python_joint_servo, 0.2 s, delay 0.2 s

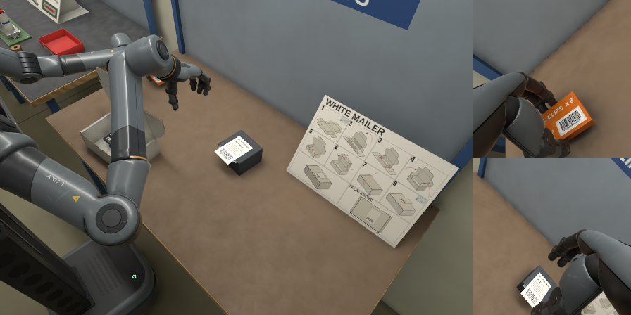R joints 25 65 -16 134 56 -83 40, 523 -213 1211, 0 0 -100, 97 25 0, 72, tips 17 2 123, 28 90 125, 6 91 125, -17 91 121. L joints 27 28 -22 65 23 -46 20, 688 322 897, 3 1 -100, -100 -2 -3, 52, tips 17 -12 124, 27 -81 125, 6 -80 125, -13 -42 57. Torso joints 816. Base. Camera 176 -841 1811, 40 48 -78, 76 -65 0
right.servo_j([0.440, 1.141, -0.280, 2.334, 0.983, -1.450, 0.700])
right.gripper.move(0.072)
right.move_thumb(0.017, 0.002, 0.123)
right.move_index(0.028, 0.090, 0.125)
right.move_middle(0.006, 0.091, 0.125)
right.move_ring(-0.017, 0.091, 0.121)
left.servo_j([0.464, 0.493, -0.386, 1.134, 0.402, -0.798, 0.347])
left.gripper.move(0.052)
left.move_thumb(0.017, -0.012, 0.124)
left.move_index(0.027, -0.081, 0.125)
left.move_middle(0.006, -0.080, 0.125)
left.move_ring(-0.013, -0.042, 0.057)
torso.move(0.816)
base.move(0.000, 0.000, 0.000)

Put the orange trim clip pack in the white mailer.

right.move_index(0.028, 0.091, 0.125)
left.servo_j([0.458, 0.510, -0.374, 1.190, 0.408, -0.846, 0.350])
left.gripper.move(0.037)
left.move_thumb(0.017, -0.020, 0.123)
left.move_index(0.027, -0.079, 0.124)
left.move_middle(0.006, -0.075, 0.124)
left.move_ring(-0.013, -0.041, 0.058)
base.move(0.000, 0.000, 0.001)
